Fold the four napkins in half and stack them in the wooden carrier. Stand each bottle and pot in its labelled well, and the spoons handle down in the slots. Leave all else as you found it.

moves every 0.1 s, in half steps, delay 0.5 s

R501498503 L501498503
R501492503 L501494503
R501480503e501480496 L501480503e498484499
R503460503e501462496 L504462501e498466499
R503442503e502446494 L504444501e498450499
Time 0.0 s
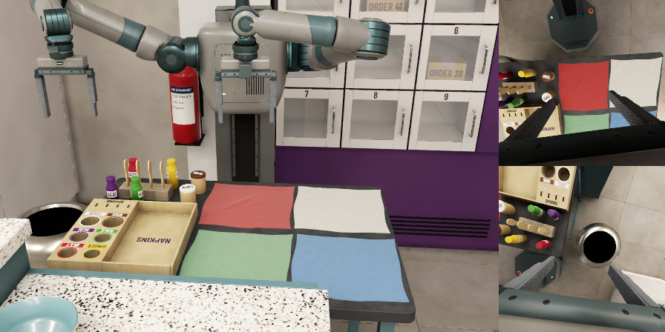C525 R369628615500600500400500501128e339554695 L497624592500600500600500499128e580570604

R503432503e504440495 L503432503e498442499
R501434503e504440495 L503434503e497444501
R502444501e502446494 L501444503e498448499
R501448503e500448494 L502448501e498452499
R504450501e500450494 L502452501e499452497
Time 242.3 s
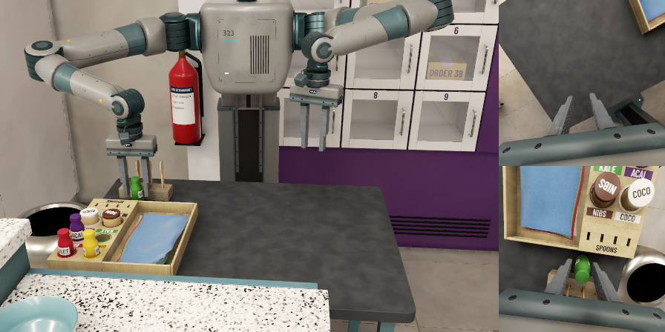C525 R419675582500600501400500509047e351589630 L542638576500600499410500544038e620552607

hold
R501498503500500500497
hold
R502498501500500500497
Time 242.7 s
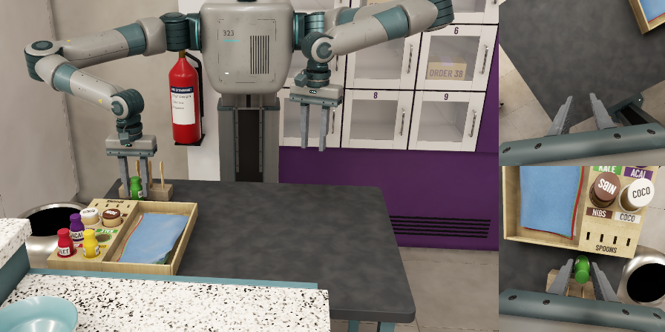C525 R419675582500600501400500509041e351589630 L542638576500600499410500544038e620552607

hold
R501498503500500500497
hold
R501498503500500500497
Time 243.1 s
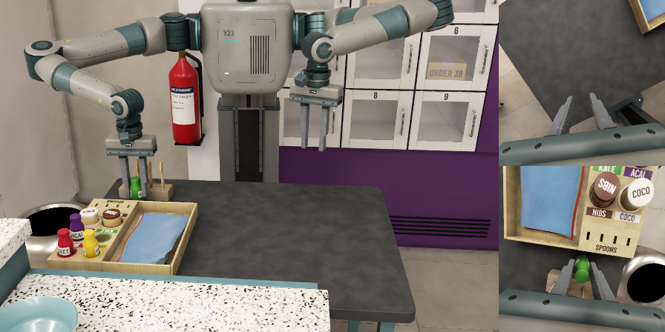C525 R419675582501600500400501509035e351589630 L542638576500600499410500544038e620552607

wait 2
R499488502499500502500
R499476502
R500456500
R502440501
R502418501
R501408498500502500500
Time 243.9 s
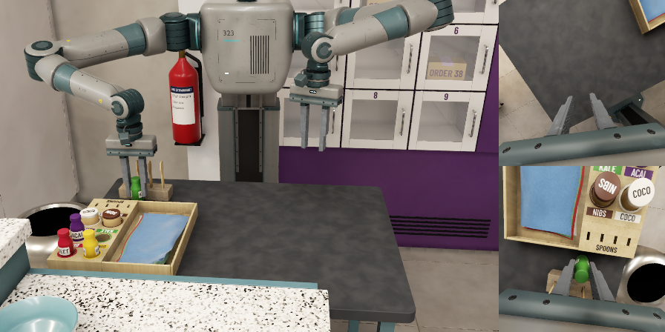C525 R419675582501600500400501509032e351589630 L542638576500600499410500544038e620552607

R497408480
R493420457
R489446429
R485468411
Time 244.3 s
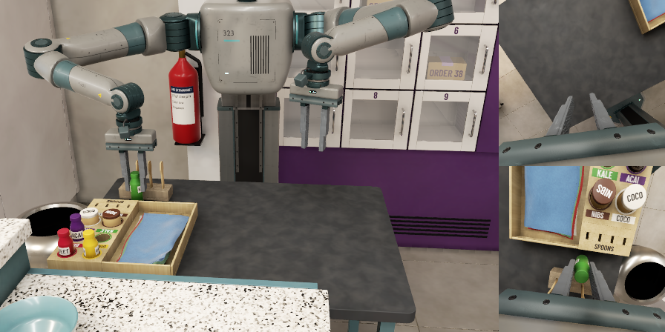C525 R419670581500600500400500509032e351587630 L542638576500600500410500544038e620552607

R484488404
R483494399
R483496399
R483498399497500501500
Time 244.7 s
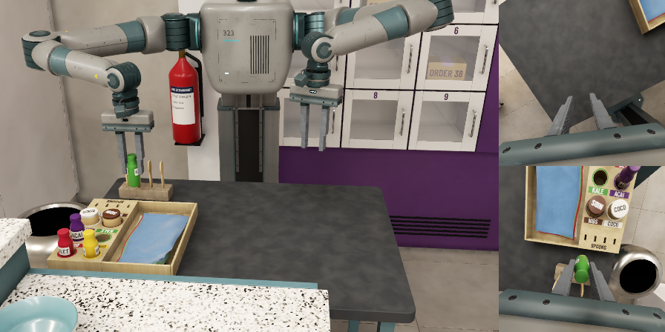C525 R418655579500600500400500510032e351581630 L542638576500600499410500544038e620552607

R483498399
R482498398
R482498398
R481500400e563498443
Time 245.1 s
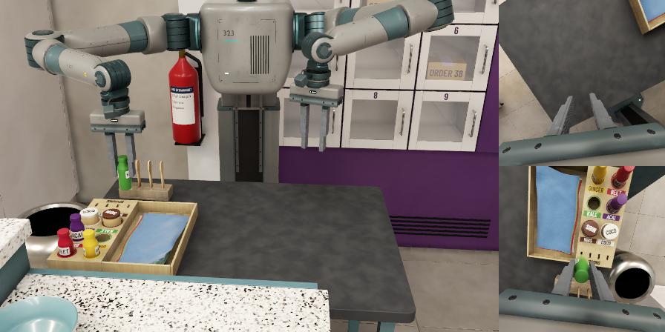C525 R416652563500600501400500510032e356580623 L542638576500600499410500544038e619552607

R483514405e567504444
R485528412e567512449
R488546437e554524461
R493556463
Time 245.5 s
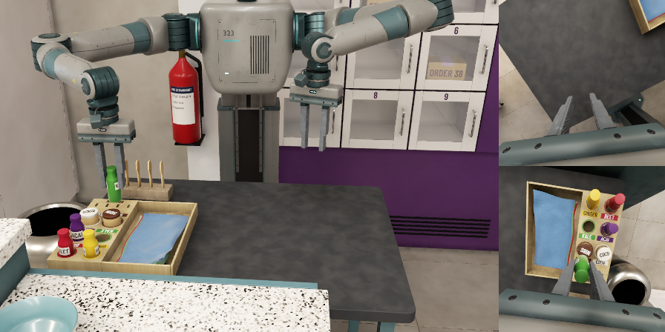C525 R412652546500600501400500510032e363581615 L542638576500600499410500544038e620552607

R497552486
R499540497
R500522500
hold
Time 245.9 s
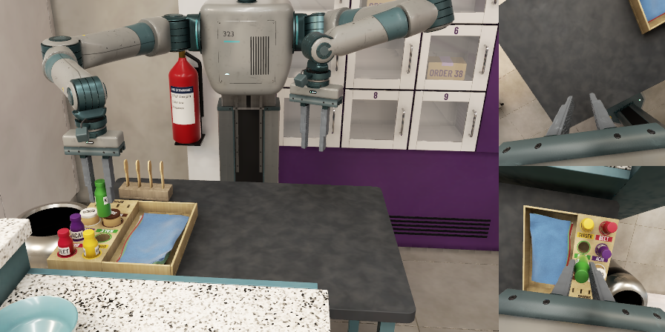C525 R409654529500600501400500510032e374581607 L542638576500600499410500544038e620552608

hold
hold
hold
hold
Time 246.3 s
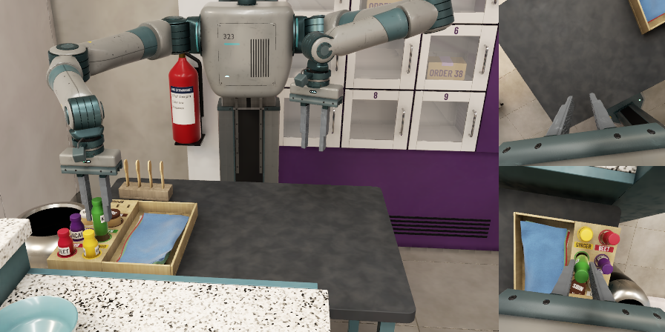C525 R409662524500600500400500510032e378586604 L542638576500600499410500544038e620553608

R501500503
hold
R503502503
R501502503
R501504503
R501504503
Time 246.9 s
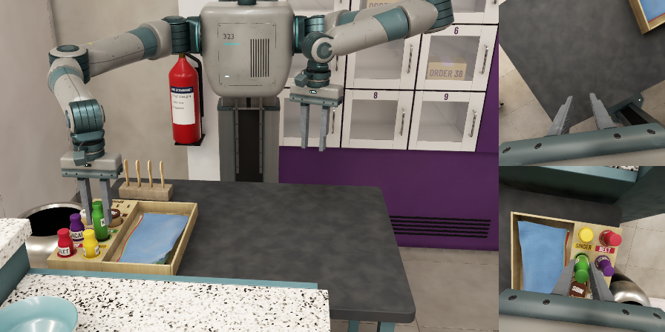C525 R409664524500600500400500510032e378587604 L542638576500600499410500544038e620553608

R501504503
R501504503
R501506503
R501510503
